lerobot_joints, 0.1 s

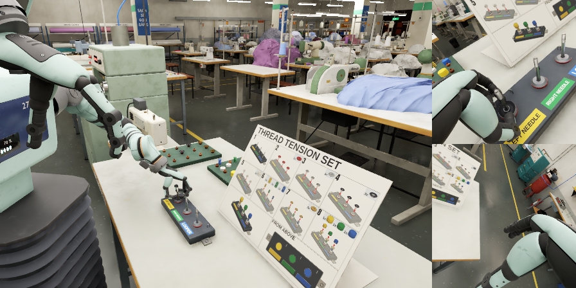R joints 105 94 -65 111 -117 98 -166, 467 -310 1225, 0 0 -100, 100 0 0, 81, tips 13 -10 103, 18 89 104, 3 90 105. L joints 15 52 -35 129 36 -81 113, 419 197 829, 15 -38 -91, -93 -37 1, 11, tips 14 -21 91, 15 -54 92, 5 -36 57. Torso joints 252. Base. Camera 664 -575 1336, -14 92 -37, 99 15 -1
{"right_j1.pos": 105.2, "right_j2.pos": 94.4, "right_j3.pos": -65.1, "right_j4.pos": 111.1, "right_j5.pos": -116.8, "right_j6.pos": 98.1, "right_j7.pos": -166.2, "right_grip.pos": 100, "right_thumb_x.pos": 12.6, "right_thumb_y.pos": -10.3, "right_thumb_z.pos": 103.3, "right_index_x.pos": 17.8, "right_index_y.pos": 89.0, "right_index_z.pos": 104.3, "right_middle_x.pos": 3.4, "right_middle_y.pos": 89.6, "right_middle_z.pos": 105.3, "left_j1.pos": 14.9, "left_j2.pos": 51.9, "left_j3.pos": -35.3, "left_j4.pos": 128.6, "left_j5.pos": 35.9, "left_j6.pos": -81.0, "left_j7.pos": 112.9, "left_grip.pos": 14, "left_thumb_x.pos": 13.7, "left_thumb_y.pos": -21.5, "left_thumb_z.pos": 90.9, "left_index_x.pos": 14.6, "left_index_y.pos": -53.7, "left_index_z.pos": 91.5, "left_middle_x.pos": 5.3, "left_middle_y.pos": -36.5, "left_middle_z.pos": 56.5, "t1.pos": 252.5, "forward.pos": 0.0, "left.pos": 0.0, "turn_left.pos": 0.0}

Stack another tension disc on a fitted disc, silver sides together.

{"right_j1.pos": 105.2, "right_j2.pos": 94.4, "right_j3.pos": -65.1, "right_j4.pos": 111.1, "right_j5.pos": -116.8, "right_j6.pos": 98.1, "right_j7.pos": -166.2, "right_grip.pos": 100, "right_thumb_x.pos": 12.6, "right_thumb_y.pos": -10.3, "right_thumb_z.pos": 103.3, "right_index_x.pos": 17.8, "right_index_y.pos": 89.0, "right_index_z.pos": 104.3, "right_middle_x.pos": 3.4, "right_middle_y.pos": 89.6, "right_middle_z.pos": 105.3, "left_j1.pos": 15.1, "left_j2.pos": 52.3, "left_j3.pos": -35.3, "left_j4.pos": 128.6, "left_j5.pos": 36.2, "left_j6.pos": -80.5, "left_j7.pos": 112.5, "left_grip.pos": 15, "left_thumb_x.pos": 13.6, "left_thumb_y.pos": -20.4, "left_thumb_z.pos": 91.1, "left_index_x.pos": 14.7, "left_index_y.pos": -54.6, "left_index_z.pos": 91.4, "left_middle_x.pos": 5.3, "left_middle_y.pos": -36.5, "left_middle_z.pos": 56.7, "t1.pos": 252.5, "forward.pos": 0.1, "left.pos": 0.0, "turn_left.pos": 0.0}
